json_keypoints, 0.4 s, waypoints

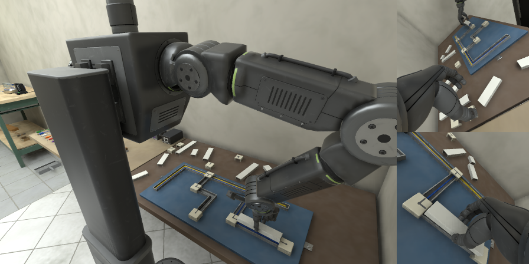R 184 -323 40, -14 1 -99, 99 0 -14, 24, tips 13 20 105, 20 56 105, 5 56 105, -8 34 48, -18 34 44. L 361 320 139, 0 0 -100, -9 100 0, 50, tips 13 -8 105, 20 -71 105, 5 -70 105, -9 -34 56, -18 -33 50. Base. Camera -282 -465 580, 72 56 -42, 60 -80 -5
{"right": {"points": [200.3, -323.7, 158.4, 162.2, -322.8, 42.5, 205.5, -322.8, 36.5], "thumb": [12.6, 19.8, 104.5], "index": [19.5, 56.1, 105.2], "middle": [5.5, 56.2, 105.2], "ring": [-8.2, 34.3, 48.0], "little": [-18.1, 34.2, 43.6]}, "left": {"points": [361.2, 320.0, 258.9, 358.1, 354.6, 138.8, 364.1, 284.4, 139.0], "thumb": [12.6, -7.6, 104.5], "index": [20.0, -70.6, 105.3], "middle": [5.2, -70.5, 105.4], "ring": [-8.6, -34.1, 55.6], "little": [-18.1, -32.9, 50.2]}, "base": [0.0, 0.0, 0.000]}

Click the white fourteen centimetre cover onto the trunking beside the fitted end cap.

{"right": {"points": [204.1, -310.9, 151.2, 170.2, -318.9, 35.4, 198.9, -319.2, 30.7], "thumb": [14.7, 43.4, 97.5], "index": [18.1, 44.4, 101.5], "middle": [4.6, 44.7, 101.0], "ring": [-8.3, 34.4, 47.8], "little": [-17.8, 34.3, 43.5]}, "left": {"points": [361.0, 320.0, 259.0, 358.0, 354.7, 138.8, 364.0, 284.3, 139.1], "thumb": [12.2, -8.2, 103.7], "index": [20.1, -71.1, 105.1], "middle": [5.3, -71.2, 105.2], "ring": [-8.6, -34.0, 55.2], "little": [-17.4, -33.0, 49.5]}, "base": [-0.1, 0.0, 0.000]}
